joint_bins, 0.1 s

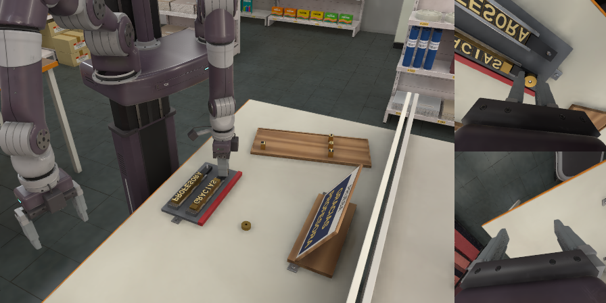R joints 55 51 -2 108 0 24 -55, 293 -521 174, -1 1 -100, 0 100 1, 94. L joints -42 44 48 89 17 0 62, 282 -15 36, 0 0 -100, -60 80 1, 25. Torso joints 881. Base. Camera 945 -686 751, -57 59 -57, 73 69 -2

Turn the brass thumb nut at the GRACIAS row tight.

128 127 129 127 128 128 128 255 128 130 125 130 101 127 114 48 128 128 128 128
